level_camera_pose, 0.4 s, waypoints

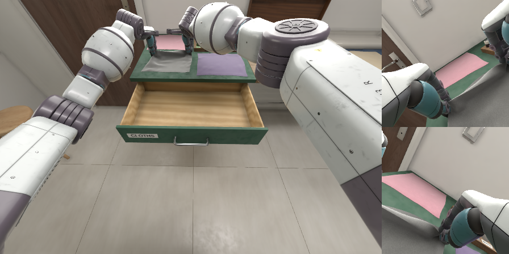R -16 374 886, 1 95 30, 2 -30 95, 0, tips 20 49 154, 30 61 155, 4 60 153. L -218 370 854, 1 95 30, -2 30 -95, 0, tips 21 -51 154, 30 -67 155, 4 -61 155. Base. Camera 1222, 0 79 62, 100 0 0
R496594471501595530502470595000t500500500i500500500m500500500 L445593464501595530498530405000t500500500i500500500m500500500 B500500500

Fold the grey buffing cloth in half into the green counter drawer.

R496594471501595530502470595029t501483500i500523499m502525501 L445593463501595530498530405029t500519499i500482498m502476499
